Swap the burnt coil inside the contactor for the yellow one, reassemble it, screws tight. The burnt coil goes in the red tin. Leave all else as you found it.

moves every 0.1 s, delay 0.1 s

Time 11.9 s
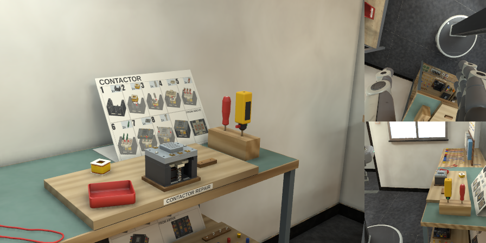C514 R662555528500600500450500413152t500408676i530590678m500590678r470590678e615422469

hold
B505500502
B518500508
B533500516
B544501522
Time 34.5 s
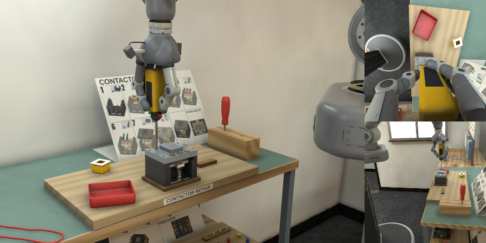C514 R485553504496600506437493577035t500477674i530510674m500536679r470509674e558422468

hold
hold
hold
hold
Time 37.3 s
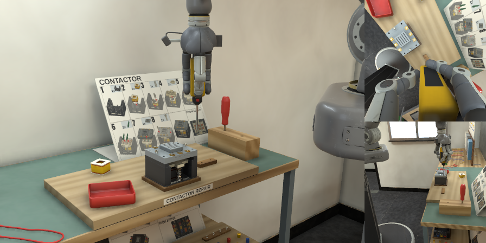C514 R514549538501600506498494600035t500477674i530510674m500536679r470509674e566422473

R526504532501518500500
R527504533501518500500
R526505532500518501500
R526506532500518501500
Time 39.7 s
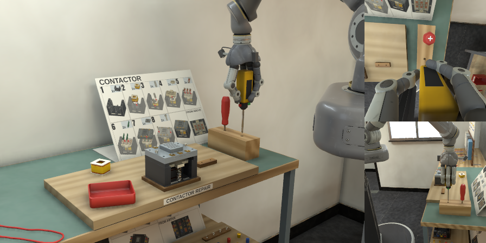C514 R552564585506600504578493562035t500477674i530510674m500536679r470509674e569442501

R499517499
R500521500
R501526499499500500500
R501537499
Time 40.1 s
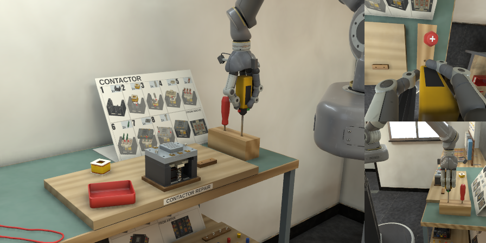C514 R551569585506600505578492562035t500478673i530509674m500536679r470509674e568445503

R500538501
R500515501
R501502498
R500500499
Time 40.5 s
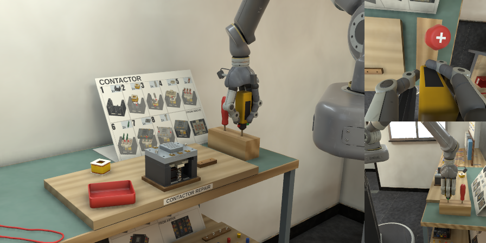C514 R552581585506600503578493563035t500478674i530509674m500536679r470509674e567452507

hold
R500499500
R500500499t500520491i500498499m500478494r500498499
R500500500t500510499i500512505m500484498r500513505
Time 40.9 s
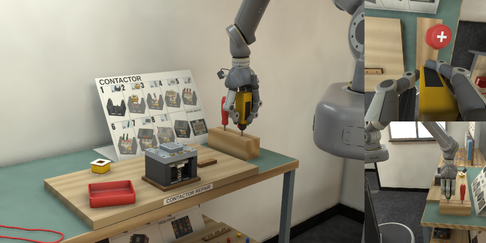C514 R552582585506600503578493563035t500478674i530509674m500536679r470509674e567452507

Rt500485509i500546511m500505503r500549511
Rt500452509i500594497m500534504r500582502
Rt500439503i500599482m500543501r500594485
Rt500446496i500565478m500540497r500563480
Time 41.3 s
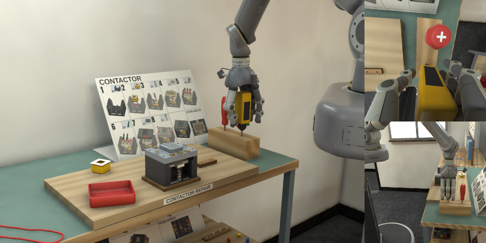C514 R552582585506600504578493563078t500453684i530573683m500554684r470568684e567451507

Rt500465492i500527484m500526494
Ri500511492m500515496r500515489
Rt500491496i500509492r500513490
R500498500t500500498i500507494m500498499
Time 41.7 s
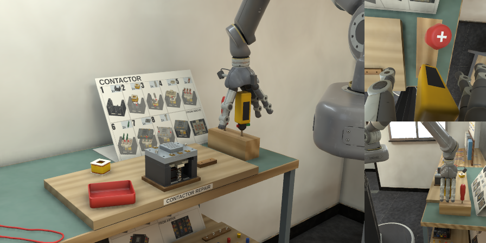C514 R552582585506600504578493563152t500410677i530619662m500589679r470617663e567452507

R500488500t500510499m500488500
R500475500
R500460499t500510499m500490499
R500450499t500508499m500490499
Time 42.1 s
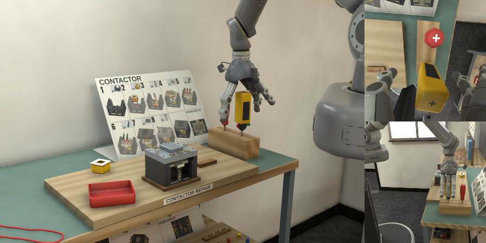C514 R552574585506600504578493563137t500418677i530624657m500578679r470624657e568449505

R499450499t500507500m500489500
R498456497499498500500t500507500m500495500e508482486
R495465494499496500500t500507500m500495500
R493473490499494500500t500503500m500499500
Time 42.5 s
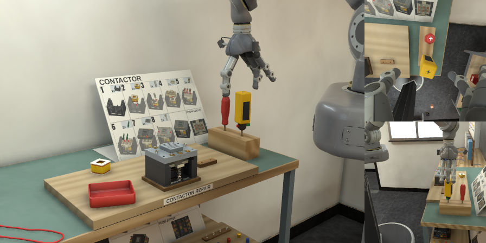C514 R551553584505600504576493564118t500427676i530624657m500568678r470624657e570439498

R487482484499490500500t500503501i500497502m500485501r500499501
R483489480499487500500t500499499i500501500m500499500r500500499
R481497476499485500500t500503499
R478504472499482500500r500501499
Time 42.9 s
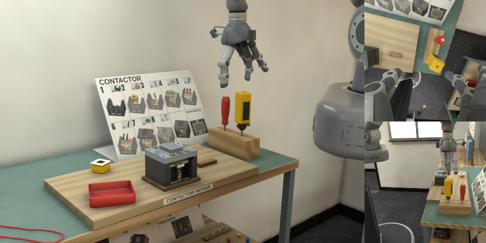C514 R545546577504600504565494576109t500429676i530623658m500561679r470623659e571432491

R473510466498479500500r500503497
R468514461498476500500r500503497
R467515459499475500500r500504496
R467516459499475500500
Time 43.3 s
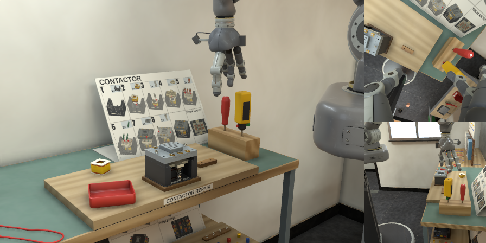C514 R532551561503600504535496594110t500432676i530625657m500566678r470620661e569429486

R468516460498475501500r500505496
R469518460498475501500e495500498
R469520461499475500500e493502499
R469521461499476500500
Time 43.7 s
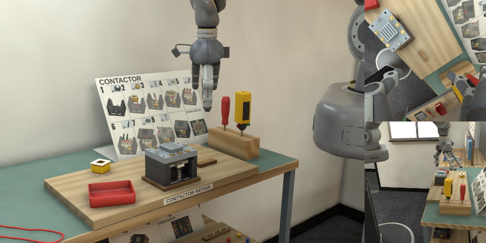C514 R517559543501600503496497600110t500432676i530625657m500566678r470624658e566427482

R469521460498476501500
R469522461498476501500
R472522464499478500500
R474522468499480500500
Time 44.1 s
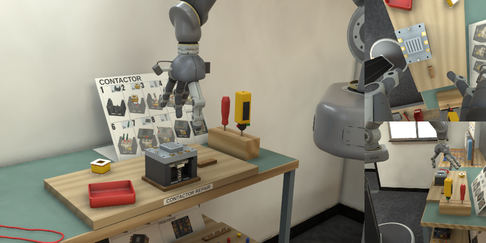C514 R503569526501600501459499591110t500432676i530625657m500566678r470625657e560430482

R478523473499483501500
R484523479499487501500
R490522487499492501500
R494521493500496500500
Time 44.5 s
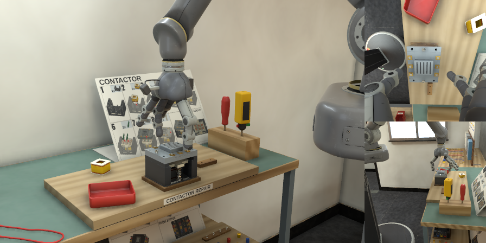C514 R494579515500600500439500579110t500432676i530625657m500566678r470625657e552435484

R498517497500498500500
R500512499
R501506501
hold
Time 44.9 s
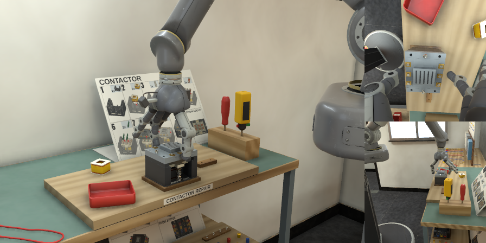C514 R493586514500600500436501577110t500432676i530625657m500566678r470625657e548439486

hold
hold
R500499499t500508500m500492500
R500498500t500512500m500488500
Rm500488500
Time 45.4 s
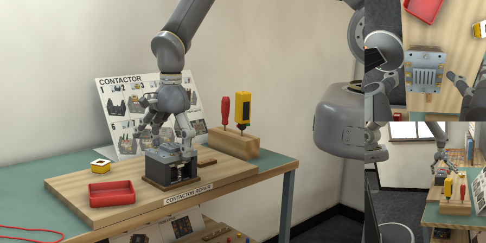C514 R493586514500600500436500577104t500435676i530625657m500562678r470625657e548439486

Rt500508500m500495500
Rt500494500
R499500500t500499501i500498502m500493500r500498502
Rt500507501i500494505m500482499r500495504
Rt500520499i500493506m500469495r500493506
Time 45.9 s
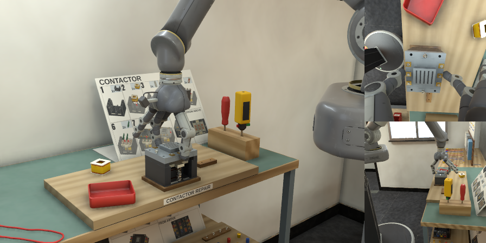C514 R493586514500600500436500577092t500438676i530625657m500553678r470625657e548439486

R501496500i500492506r500493506
R501491500500501500500t500521498i500492506m500470494r500492506
R500485503500502500500i500492506r500492506
R500483508500504500500i500492505r500492506
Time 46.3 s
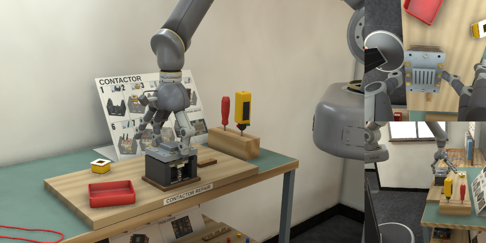C514 R493584514500600500437500578086t500441676i530616664m500550678r470617664e549438485

R501487515500507500500i500492505r500492505e508498504
R502492521500510500500i500492505r500493504
R502496526500513500500i500492505r500497502
R502498529500515500500i500492505r500495503
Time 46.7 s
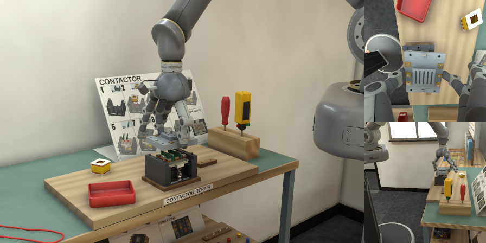C514 R494578520500600500446500584086t500441676i530606670m500550678r470606671e552437486

R502500532500516500500i500492504r500495503
R502501534500517500500r500497501
R503502536500518500500r500498501
R502502535500518501500i500498501r500498501
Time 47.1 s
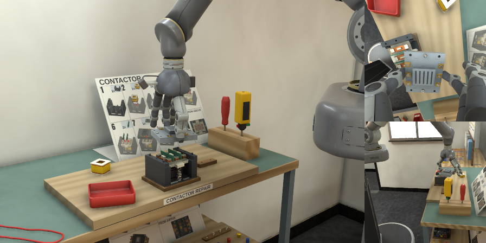C514 R495578534500600499468501595086t500441676i530597676m500550678r470601674e551441491

R502504532501516501500r500496502
R502507529501514500500
R501511524500512500500
R501514521501510500500
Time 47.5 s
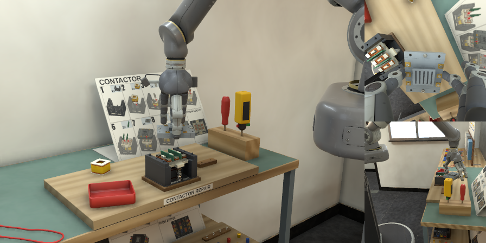C514 R496581548500600499493501600086t500441676i530595676m500550678r470598675e550448496

R502519517501509500500
R501523513501507500500t500519499r500498500
R501527509501505500500
R500529505r500498501
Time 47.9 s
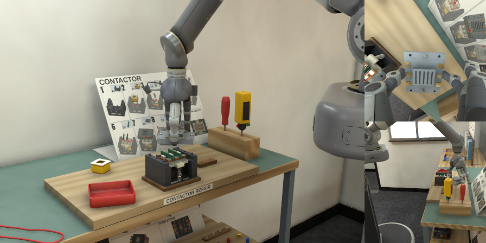C514 R497589556500600500507500600086t500441676i530595676m500550678r470597676e547456501

R500527503500501501500
R500521501
R501515500
R501510499e500507504
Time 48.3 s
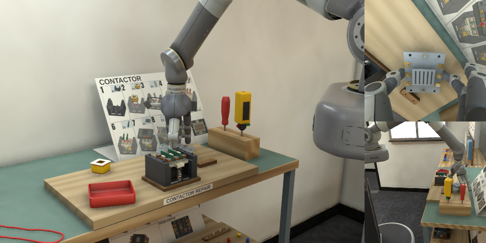C514 R496601558500600499510501599086t500440676i530595676m500549678r470595676e544465504

R500505499e501504503
Re500501501
hold
hold
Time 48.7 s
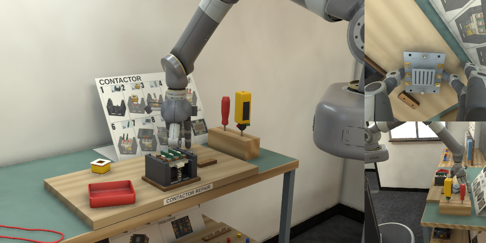C514 R497604558499600500510500599086t500440676i530595676m500549678r470595676e544466505

R500501500t500510500m500485499
R500499500t500499500m500499500
R500489500t500499500m500502500
R500478499t500498500m500503500
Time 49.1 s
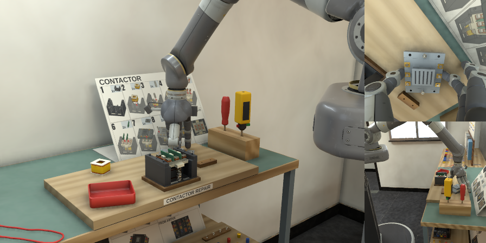C514 R497604558499600500510500600087t500439676i530595676m500550678r470595676e544466505

R500466497500499500500t500497501m500503500
R500460495500497500500t500490501i500509496m500511500r500508496
R499463490500495499500t500488500i500517491m500517500r500517491
R499469485500493499500i500521487m500514500r500521487
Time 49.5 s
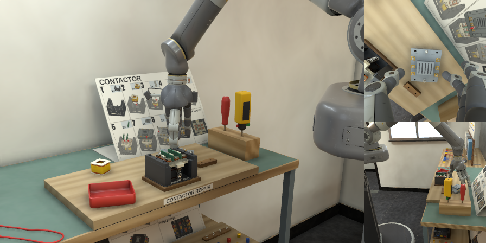C514 R496591557499600500508500600096t500435677i530597676m500555678r470596676e547457501

R499478479500490500500t500496499i500518487r500518487
R499485476499487500500t500500499r500511491
R499491472499485499500t500503500i500509493e506485491
R498494468500484499500t500503500e505485490
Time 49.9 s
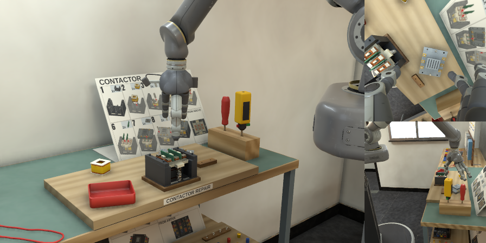C514 R496580548499600501492499600118t500427676i530619662m500568678r470615665e550446495

R498497465500483500500t500501500r500509492
R498499463500482500500i500501499r500505496
R498502464500482500500r500505496
R498504465500482500500
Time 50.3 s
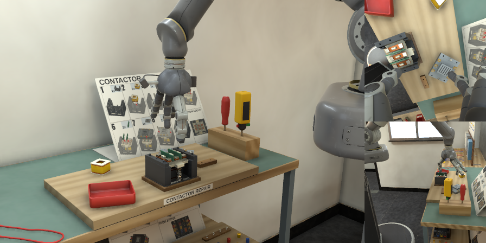C514 R495578533499600501466499594116t500429676i530624658m500568678r470622659e552440490

R498507466500483500500
R498509470500485500500r500502498
R499514476500489499500
R499518483500492499500
